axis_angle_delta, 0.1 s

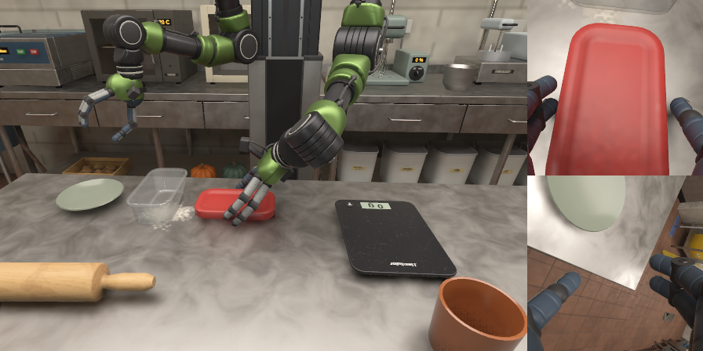R 312 -446 135, 45 -50 -74, 50 -55 67, 65, tips 0 -42 146, 12 40 146, -12 40 146. L 448 -96 26, 0 -66 -75, -100 0 0, 107, tips 0 63 146, 12 -61 147, -12 -61 147. Camera 1020 -4 387, -88 -5 -46, -6 100 0

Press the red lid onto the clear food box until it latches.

right position: 0.0 0.0 0.0; gripper: 6.5; thumb: 0.0 0.0 0.0; index: 0.0 0.0 0.0; middle: 0.0 0.0 0.0
left position: 0.0 0.0 0.0; rotation: 0.74 0.40 0.54 0.1; gripper: 8.6; thumb: 0.0 -1.1 -0.1; index: 0.0 1.0 -0.1; middle: 0.0 1.0 -0.1
